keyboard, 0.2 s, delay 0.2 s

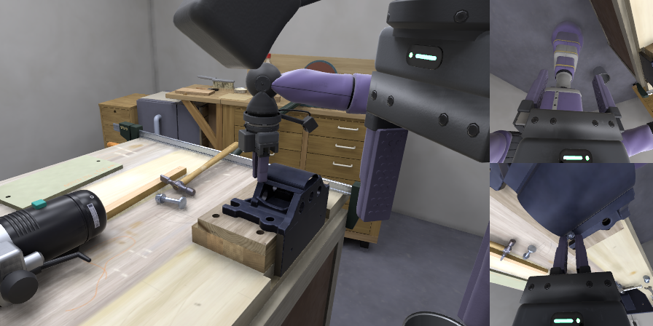R 38 273 617, 1 100 0, 39 -1 -92, 11. L 87 92 138, 0 100 0, -21 0 98, 68. Camera 1313, 1 38 93, 100 -3 0

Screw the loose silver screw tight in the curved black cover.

R> d1 q4
